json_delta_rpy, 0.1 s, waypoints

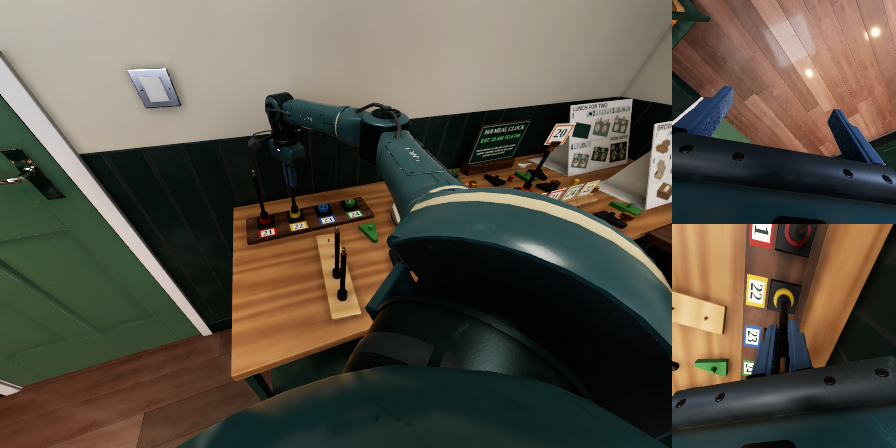R 564 -479 153, 0 0 -100, 98 -18 0, 11. L 291 438 221, 0 0 -100, -12 99 0, 110. Base. Head -53 40. Camera 80 -68 503, 46 -61 -64, -80 -60 0

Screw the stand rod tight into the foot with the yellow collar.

{"right": {"position": {"x": 1.1, "y": 0.9, "z": 0.4}, "rotation": {"roll": 0.6, "pitch": 0.4, "yaw": -42.4}, "grip": 0.00}, "left": {"position": {"x": 0.9, "y": -0.2, "z": 0.0}, "rotation": {"roll": -0.1, "pitch": 0.2, "yaw": 0.0}}, "base": {"forward": -0.1, "left": -0.3, "turn_left": 0.0}, "head": {"pan": 0.4, "tilt": 0.0}}
